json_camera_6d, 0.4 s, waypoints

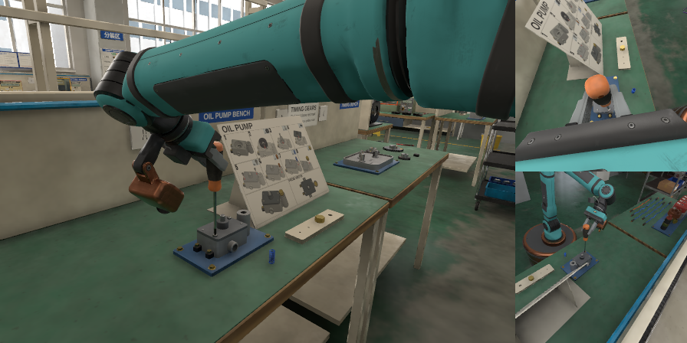R -89 -18 630, 39 44 81, 84 18 -51, 33. Camera 390, 4 -96 -28
{"arm": {"position": [-0.089, -0.018, 0.630], "rotation": [0.365, -0.881, 0.300, 0.845, 0.178, -0.505], "gripper": 0.033}}

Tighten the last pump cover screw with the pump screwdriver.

{"arm": {"position": [-0.077, -0.069, 0.654], "rotation": [0.281, -0.898, 0.338, 0.918, 0.149, -0.368], "gripper": 0.015}}
